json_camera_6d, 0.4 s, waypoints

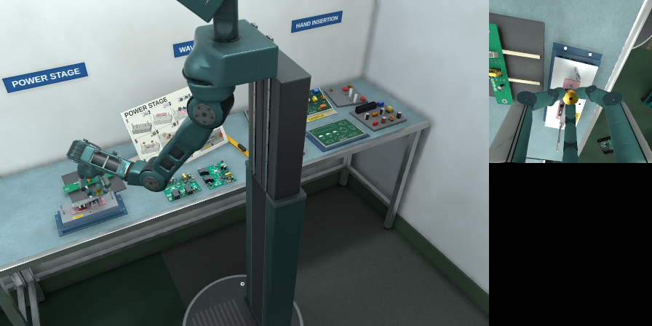R -539 102 1550, 1 78 63, 18 62 -77, 19, tips 0 -18 151, 16 9 151, -15 9 151. Base. Camera 1145, -1 -78 -62
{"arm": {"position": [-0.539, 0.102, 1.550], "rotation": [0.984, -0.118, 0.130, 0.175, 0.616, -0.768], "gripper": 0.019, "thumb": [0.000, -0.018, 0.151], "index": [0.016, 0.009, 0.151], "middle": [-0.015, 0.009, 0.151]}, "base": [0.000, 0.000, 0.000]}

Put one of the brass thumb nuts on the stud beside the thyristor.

{"arm": {"position": [-0.539, 0.105, 1.552], "rotation": [0.996, -0.069, 0.063, 0.092, 0.624, -0.776], "gripper": 0.005, "thumb": [0.000, -0.012, 0.149], "index": [0.008, 0.005, 0.147], "middle": [-0.007, 0.004, 0.147]}, "base": [0.000, 0.000, 0.001]}
